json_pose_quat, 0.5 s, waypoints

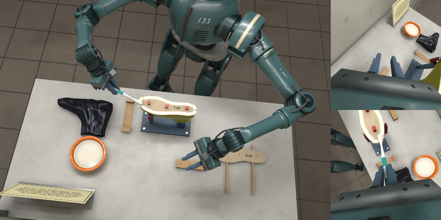R 478 -101 268, -4 45 -89, 96 27 9, 12. L 551 302 262, 57 -41 -71, -58 -81 1, 28. Base. Camera 797 325 1346, -32 -18 -93, -58 81 4
{"right": {"position": [0.478, -0.101, 0.268], "rotation": [0.156, -0.581, -0.780, -0.174], "gripper": 0.012}, "left": {"position": [0.551, 0.302, 0.262], "rotation": [0.119, 0.882, -0.282, 0.360], "gripper": 0.028}, "base": [0.000, 0.000, 0.000]}

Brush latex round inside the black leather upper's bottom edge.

{"right": {"position": [0.467, -0.110, 0.276], "rotation": [0.154, -0.582, -0.780, -0.170], "gripper": 0.000}, "left": {"position": [0.552, 0.302, 0.262]}}
